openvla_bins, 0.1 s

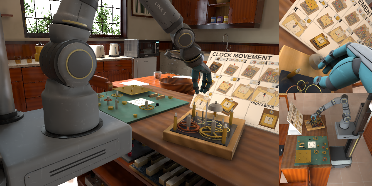R 216 -10 730, 1 96 28, 87 -15 48, 15, tips 13 26 105, 20 53 105, 6 53 105. Base. Camera 323, 1 -97 -26

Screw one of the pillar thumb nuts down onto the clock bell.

125 125 150 127 123 127 48 128 128 128 128 128 128 128 128 128 128 128 128
